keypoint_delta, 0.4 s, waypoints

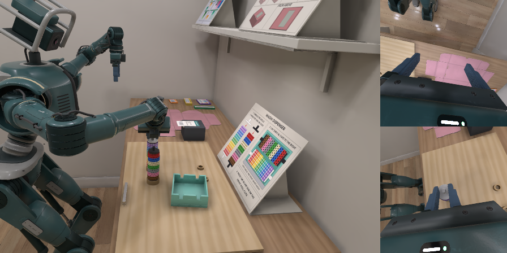R -115 421 981, -12 73 67, 99 1 16, 22. L -352 287 1397, 0 100 0, -16 0 99, 110. Base. Camera 581, 2 36 93, 100 -7 0

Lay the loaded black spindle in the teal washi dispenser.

R500480493462501493541502507 L501500500499501500499500500 B500500500
